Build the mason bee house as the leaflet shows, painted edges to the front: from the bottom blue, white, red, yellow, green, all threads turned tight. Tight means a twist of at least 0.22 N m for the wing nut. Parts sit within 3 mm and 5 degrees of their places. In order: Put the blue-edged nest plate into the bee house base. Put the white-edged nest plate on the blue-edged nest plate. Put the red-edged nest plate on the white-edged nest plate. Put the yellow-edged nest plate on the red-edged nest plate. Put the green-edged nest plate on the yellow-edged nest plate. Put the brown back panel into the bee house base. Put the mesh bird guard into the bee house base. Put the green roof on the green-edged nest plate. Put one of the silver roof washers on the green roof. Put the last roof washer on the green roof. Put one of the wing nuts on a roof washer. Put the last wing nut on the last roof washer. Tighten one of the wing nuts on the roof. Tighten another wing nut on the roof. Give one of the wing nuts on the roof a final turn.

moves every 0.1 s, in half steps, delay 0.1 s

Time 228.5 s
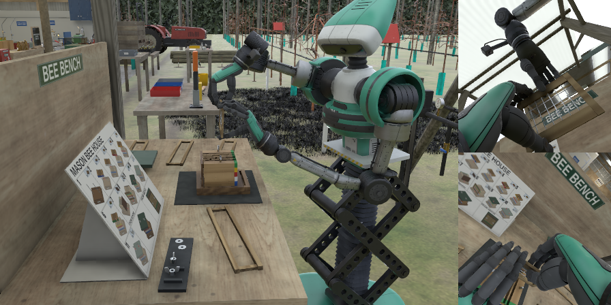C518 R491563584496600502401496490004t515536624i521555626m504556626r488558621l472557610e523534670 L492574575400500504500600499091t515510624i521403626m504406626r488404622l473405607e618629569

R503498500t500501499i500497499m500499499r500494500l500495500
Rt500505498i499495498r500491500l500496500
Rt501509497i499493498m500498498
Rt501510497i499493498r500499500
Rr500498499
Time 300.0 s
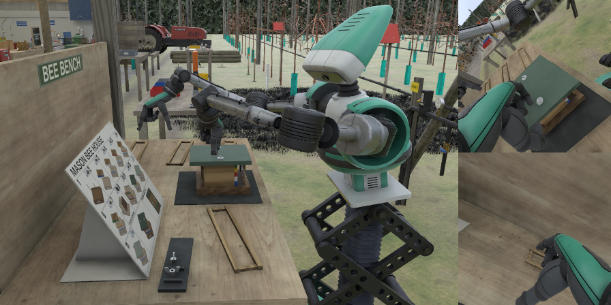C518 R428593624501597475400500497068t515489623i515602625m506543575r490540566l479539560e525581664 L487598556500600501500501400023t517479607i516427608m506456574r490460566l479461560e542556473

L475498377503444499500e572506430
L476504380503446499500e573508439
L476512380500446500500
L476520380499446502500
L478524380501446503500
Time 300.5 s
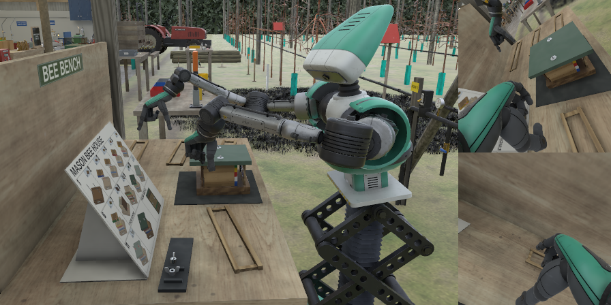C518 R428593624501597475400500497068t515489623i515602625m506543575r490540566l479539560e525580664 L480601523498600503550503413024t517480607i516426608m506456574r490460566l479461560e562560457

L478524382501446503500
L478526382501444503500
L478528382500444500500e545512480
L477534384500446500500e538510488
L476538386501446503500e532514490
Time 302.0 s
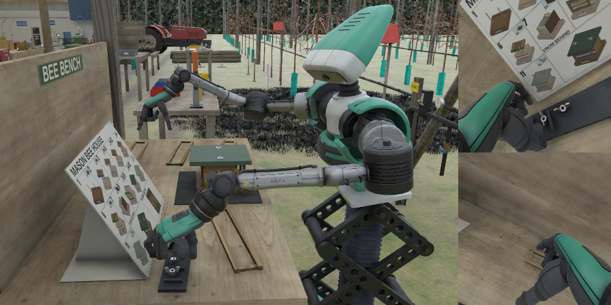C518 R428593624501597475400500497068t515489623i515602625m506543575r490540566l479539560e525580664 L466626453492600498599509513024t517480607i516426608m506456574r490460566l479461560e578569450

L500516500501510498500
L500530500502516496500
L500534500501512498500
L502528501
L502520501
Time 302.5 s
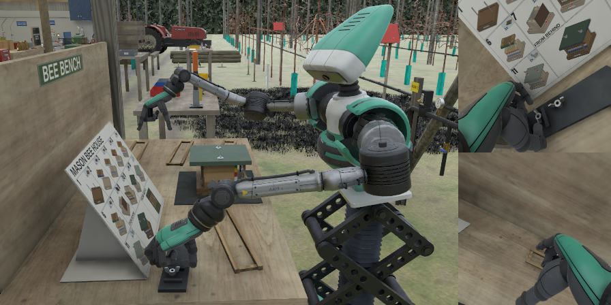C518 R428593624501597475400500497068t515489623i515602625m506543575r490540566l479539560e525580664 L466633453493600500600507505024t517480607i516426608m506456574r490460566l479461560e577570450

L500512500
hold
hold
hold
Lt500497500i500503500
Lt501495500i501505500
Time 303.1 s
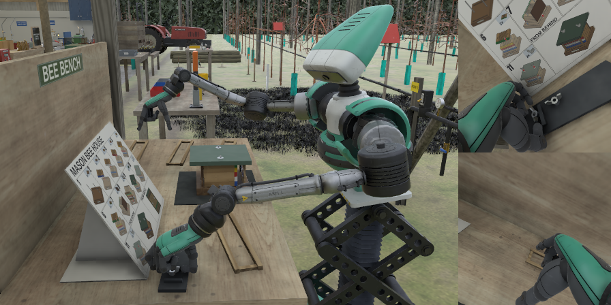C518 R428593624501597475400500497068t515489623i515602625m506543575r490540566l479539560e525580664 L466635453493600500600507505023t517479607i516427608m506456574r490460566l479461560e576570450

Li501505500
Li501505500
Lt499502499i500501499
Lt499499498i500503498m500500499r500500498l500500499
Lt500496498i501504498m500500497r500500497l501500497
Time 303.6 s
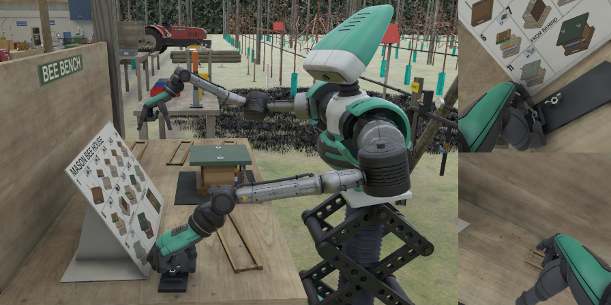C518 R428593624501597475400500497068t515489623i515602625m506543575r490540566l479539560e525580664 L466634453493600500600507505018t517477606i517432607m506456574r490460566l479461559e576570450

hold
Lt501495499i501505499m500500497r500500497l501499497
Lt500497500m500500497r500500497l501500497
Lt500497500i500504500m500500497r500500497l500500498
Lt500498502i499502502m500500505r500500504l499500504
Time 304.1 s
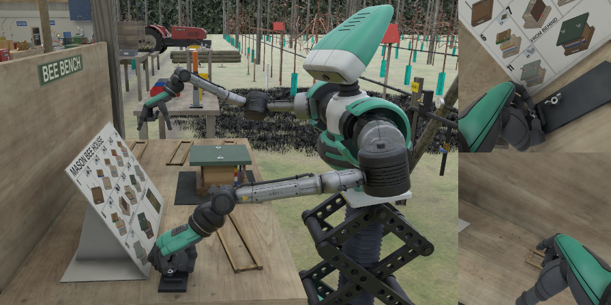C518 R428593624501597475400500497068t515489623i515602625m506543575r490540566l479539560e525580664 L466634453493600500600507505010t517471605i518437606m506456569r491460561l479461555e577570450

Lt501497501i500503502
Lt500497501i500503501m500500505l500500504
L502502501t500501500i500504500
Lt500502500i501505500
L500500500t500499500i500501500
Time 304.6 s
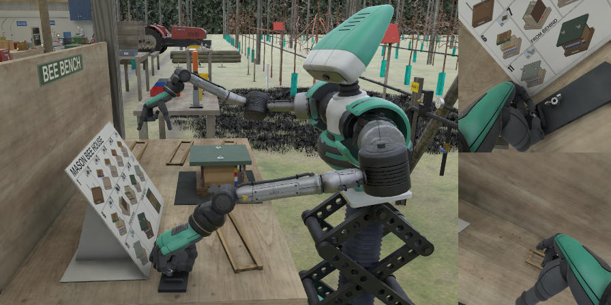C518 R428593624501597475400500497068t515489623i515602625m506543575r490540566l479539560e525580664 L466634453493600500600507505007t517471607i518441608m506456574r491460566l479461560e577570450

Lt500498500i500499500
Lt500499500
Lt500501500i500498500
Lt500502500i500498500
Lt500503500i500497500
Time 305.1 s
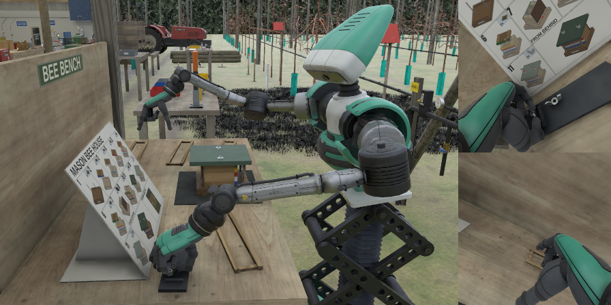C518 R428593624501597475400500497068t515489623i515602625m506543575r490540566l479539560e525580664 L466634453493600500600507505008t517470607i518439607m506456574r491460566l479461560e577570450

Lt500504500i499495500
Lt500502500i499495500
Li499495500
hold
Li500499501
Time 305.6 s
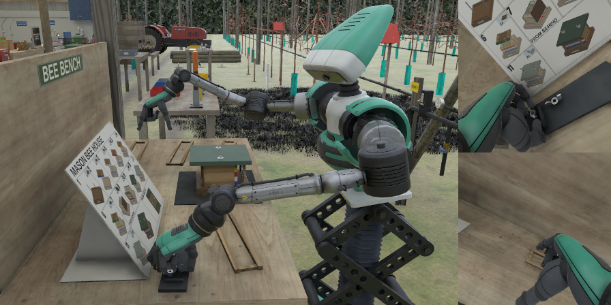C518 R428593624501597475400500497068t515489623i515602625m506543575r490540566l479539560e525580664 L466634453493600500600507505014t517473607i517432607m506456574r491460566l479461560e577570450

L500496500
Li500501500
L500496500
hold
hold
L501500498499510502500
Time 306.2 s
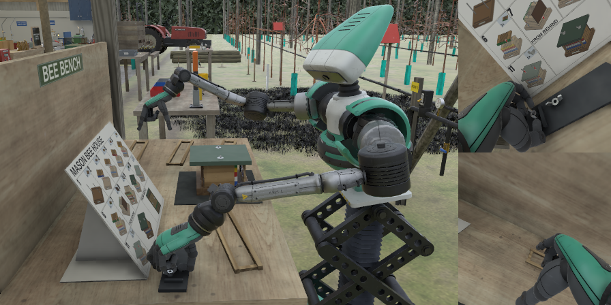C518 R428593624501597475400500497068t515489623i515602625m506543575r490540566l479539560e525580664 L466634453493600500600507505014t517473607i517433608m506456574r491460566l479461560e577570450

L499500497499520502500
L498500495501524503500
L496500494501524503500
L497502497500522500500
L499502497500520500500
